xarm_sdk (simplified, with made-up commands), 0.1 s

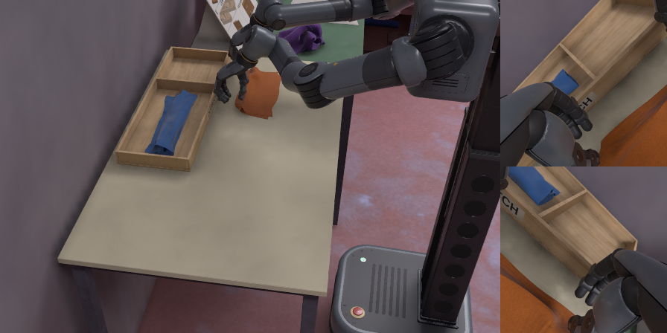R 624 -326 51, -11 -6 -99, 99 11 -11, 23, tips 17 27 123, 25 67 124, 6 67 124, -14 67 121. L 614 -125 52, -12 5 -99, -99 6 12, 25, tips 17 -26 124, 25 -68 125, 6 -67 125, -14 -68 121. Base. Camera 227 1426 1120, 16 -75 -65, -98 -21 0
right.set_servo_cartesian([623.9, -325.6, 51.4, -173.4, 2.5, 96.8])
right.set_gripper_position(206)
right.move_thumb(16.9, 26.9, 123.3)
right.move_index(25.3, 66.8, 124.4)
right.move_middle(5.6, 66.7, 124.2)
right.move_ring(-14.4, 67.1, 121.1)
left.set_servo_cartesian([614.5, -125.0, 52.0, 173.2, 2.7, -93.6])
left.set_gripper_position(222)
left.move_thumb(16.9, -26.0, 123.8)
left.move_index(25.4, -67.6, 124.8)
left.move_middle(5.6, -67.4, 124.8)
left.move_ring(-14.5, -67.9, 121.2)
base.move(0.0, 0.0, 0.0)

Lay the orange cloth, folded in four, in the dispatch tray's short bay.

right.set_servo_cartesian([621.0, -321.4, 77.1, -177.0, 2.8, 99.1])
right.set_gripper_position(372)
right.move_thumb(16.9, 15.9, 123.3)
right.move_index(26.3, 77.7, 124.4)
right.move_middle(5.6, 77.7, 124.3)
right.move_ring(-15.4, 78.1, 121.1)
left.set_servo_cartesian([610.5, -116.0, 80.8, 176.8, 2.7, -93.4])
left.set_gripper_position(359)
left.move_thumb(16.9, -16.0, 123.8)
left.move_index(26.4, -77.6, 124.8)
left.move_middle(5.6, -77.4, 124.8)
left.move_ring(-15.4, -76.9, 121.2)
